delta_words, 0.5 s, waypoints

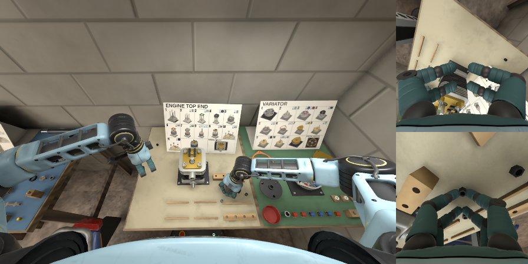R 149 705 181, -12 99 -13, 73 0 -68, 9, tips 19 -11 131, 19 14 131, -19 7 130, -19 -7 129. L -206 500 229, 0 100 0, -51 0 86, 16, tips 19 16 109, 19 -16 109, -19 -16 109, -19 16 109. Base. Head 0 52. Camera 1526, 0 79 62, 100 0 0

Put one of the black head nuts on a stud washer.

R right 4 up 70 away 5 ccw 7 close 9t500506498i500491497m500496498r500505498 L right 0 tipaway 0 close 1t500500500i500501500m500500500r500500500 B500500500
